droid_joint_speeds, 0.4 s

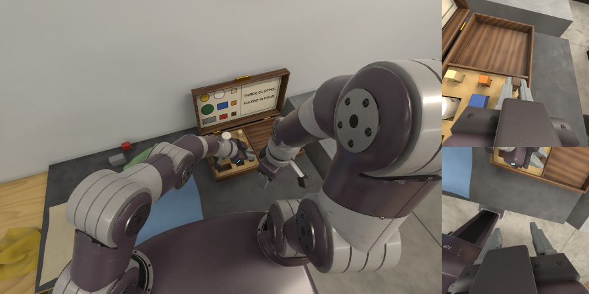R joints 12 -13 21 145 -1 27 -41, 232 -226 256, 1 -1 -100, 50 -87 1, 61. L joints -39 43 70 28 87 32 -122, 413 -251 76, 6 -73 -68, -100 -8 0, 17. Torso joints 834. Base. Head -14 57. Camera 9 -19 836, 52 -13 -84, -25 -97 0

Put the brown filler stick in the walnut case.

[0.00, 0.00, 0.00, 0.00, 0.00, 0.00, 0.00, 0.35, 0.00, 0.03, -0.01, -0.02, 0.00, 0.00, -0.01, 0.87, 0.000, 0.000, 0.000, 0.000, 0.00, 0.00]
